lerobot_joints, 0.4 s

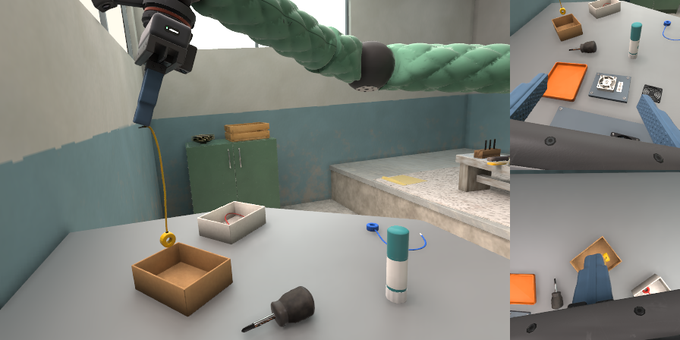R joints 96 18 -78 59 -99 83 17, 1066 -55 256, 34 15 -93, 40 -92 0, 0. L joints 27 53 -14 117 95 -58 131, 740 284 134, 44 -80 -41, -89 -33 -33, 110. Torso joints 577. Camera 945 380 260, -6 -98 -21, -99 8 -7
{"right_j1.pos": 95.6, "right_j2.pos": 18.3, "right_j3.pos": -77.9, "right_j4.pos": 58.9, "right_j5.pos": -99.5, "right_j6.pos": 83.1, "right_j7.pos": 17.1, "right_grip.pos": 0, "left_j1.pos": 27.1, "left_j2.pos": 53.5, "left_j3.pos": -14.1, "left_j4.pos": 117.4, "left_j5.pos": 94.8, "left_j6.pos": -58.4, "left_j7.pos": 131.5, "left_grip.pos": 100, "t1.pos": 576.7}

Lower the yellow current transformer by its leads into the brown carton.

{"right_j1.pos": 95.3, "right_j2.pos": 18.4, "right_j3.pos": -78.0, "right_j4.pos": 59.0, "right_j5.pos": -99.4, "right_j6.pos": 82.9, "right_j7.pos": 16.6, "right_grip.pos": 0, "left_j1.pos": 27.1, "left_j2.pos": 53.5, "left_j3.pos": -14.1, "left_j4.pos": 117.4, "left_j5.pos": 94.8, "left_j6.pos": -58.4, "left_j7.pos": 131.5, "left_grip.pos": 100, "t1.pos": 576.6}
